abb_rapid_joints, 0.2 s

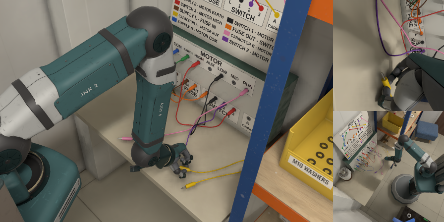R joints 36 67 122 -57 -45, 420 -281 800, -1 -52 -85, 100 -4 2, 2, tips 18 32 106, 19 55 108, 7 44 66. Torso joints 759. Base. Camera -258 -393 1717, 69 19 -70, 27 -96 1
MoveAbsJ [36.3,67.2,121.9,-56.8,-44.6], vmax, fine, tool0;
g_MoveTo 2.1;
Set_thumb [17.6,32.3,106.1];
Set_index [18.8,55.1,107.5];
Set_middle [6.8,43.8,66.0];
Set_torso [759.5];
Set_base [0.0,0.0,0.0];

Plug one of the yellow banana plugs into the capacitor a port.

MoveAbsJ [37.3,65.5,120.6,-48.5,-32.0], vmax, fine, tool0;
g_MoveTo 0.0;
Set_thumb [18.2,35.0,104.0];
Set_index [19.8,49.5,104.7];
Set_middle [6.8,43.8,64.4];
Set_base [0.2,0.0,0.0];
